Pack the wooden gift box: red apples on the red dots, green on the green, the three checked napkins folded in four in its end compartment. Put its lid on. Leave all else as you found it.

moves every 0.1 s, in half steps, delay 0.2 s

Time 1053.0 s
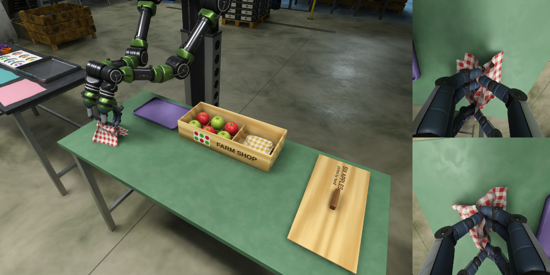C540 R374668491502600503552496585000t500495642i512507644m488507644e404628587 L394668479499600506455505411000t500504641i512492644m488492645e466627548

R508454516 L509454513497506499500
R508452516 L511452512497506499500
R508452516 L512452514497504499500
R508452516498500501500 L511452512497504499500
R508454516 L511454512497504499500
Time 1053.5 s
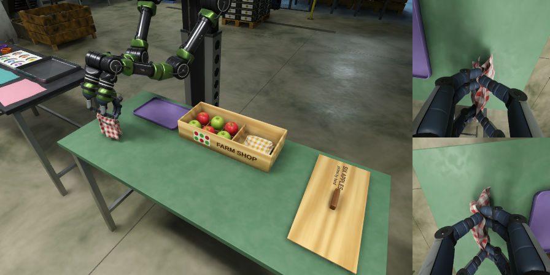C540 R375658494501600502552497585000t500495642i512507644m488507644e405629587 L395658482500600504451503413000t500504641i512492644m488492645e466628549

R506462515 L510462511497504499500
R504472512 L509470509
R502484508 L506484506499502498500
hold
hold
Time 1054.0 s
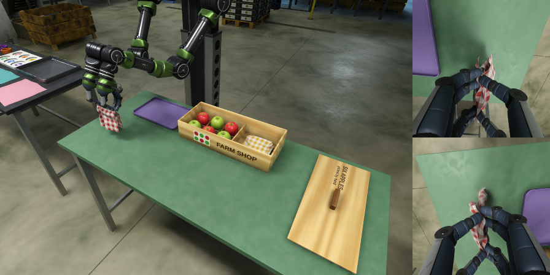C540 R377649496501600501552498585000t500495642i512507644m488507644e405629587 L397649484500600501448501415000t500504641i512492644m488492645e466628550

hold
hold
hold
hold
hold
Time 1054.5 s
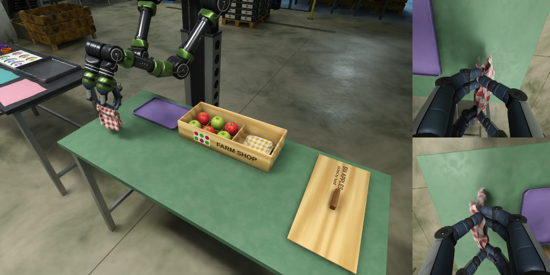C540 R377648497501600501552498585000t500495642i512507644m488507644e405629587 L397648484501600501448502415000t500504641i512492644m488492645e466628550

hold
hold
hold
hold
hold
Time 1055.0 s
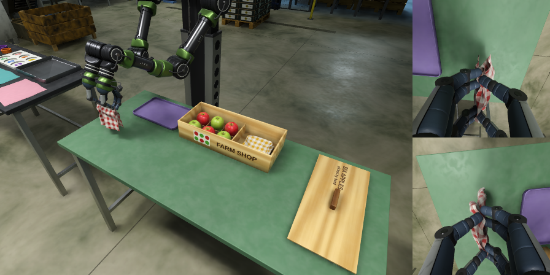C540 R377648497501600501552498585000t500495642i512507644m488507644e405629587 L397648484501600501448502415000t500504641i512492644m488492645e466628550

hold
hold
B500503500
B500508500
B500515500
B500522500
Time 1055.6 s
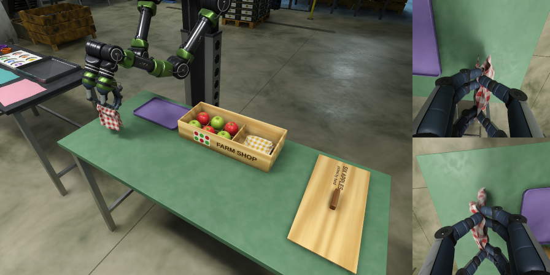C540 R377648496501600501552498585000t500495642i512507644m488507644e405629587 L397648484501600501448502415000t500504641i512492644m488492645e466628550

B500529500
B500535500
B501541499
B501546499
B500551499
